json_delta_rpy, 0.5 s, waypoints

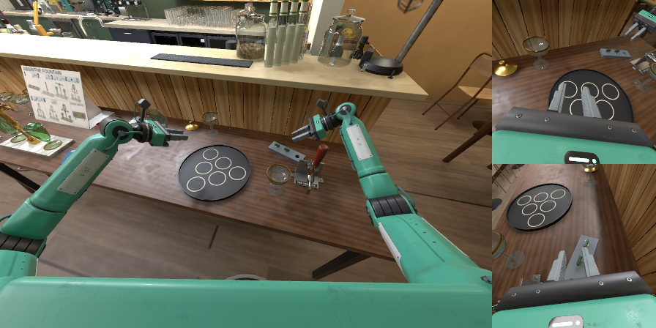R 727 -214 118, 10 79 -60, 99 -13 -1, 30. L 646 260 184, 57 -62 -53, -73 -68 0, 30. Base. Camera 134 2 589, 67 1 -74, 1 -100 0

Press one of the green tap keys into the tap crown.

{"right": {"position": {"x": 0.4, "y": -17.6, "z": -42.0}, "rotation": {"roll": 1.3, "pitch": 0.0, "yaw": -1.2}}, "left": {"position": {"x": 0.1, "y": -0.1, "z": 0.0}}, "base": {"forward": -0.1, "left": -0.1, "turn_left": 0.0}}
